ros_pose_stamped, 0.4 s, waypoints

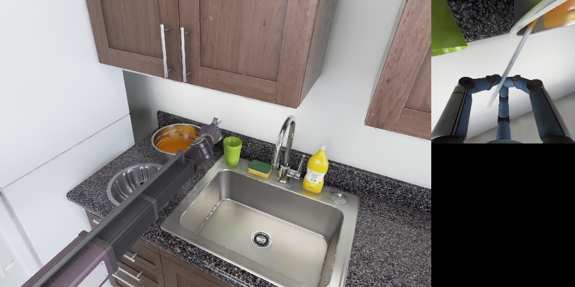R 1065 78 1105, 94 29 -15, -11 72 68, 3, tips 0 -12 143, 4 5 141, -7 6 142. Camera 92 -447 1759, 73 39 -56, 48 -88 1
pose: {position: {x: 1.0653, y: 0.0776, z: 1.1045}, orientation: {x: 0.175, y: 0.739, z: 0.330, w: 0.561}}
gripper: {position: 0.0025}
thumb: {thumb_x: 0.0000, thumb_y: -0.0121, thumb_z: 0.1432}
index: {index_x: 0.0044, index_y: 0.0054, index_z: 0.1412}
middle: {middle_x: -0.0068, middle_y: 0.0055, middle_z: 0.1423}

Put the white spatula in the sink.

pose: {position: {x: 1.0659, y: 0.0771, z: 1.2139}, orientation: {x: 0.173, y: 0.734, z: 0.332, w: 0.567}}
gripper: {position: 0.0006}
thumb: {thumb_x: 0.0000, thumb_y: 0.0033, thumb_z: 0.1344}
index: {index_x: -0.0092, index_y: -0.0049, index_z: 0.1300}
middle: {middle_x: 0.0086, middle_y: -0.0082, middle_z: 0.1303}
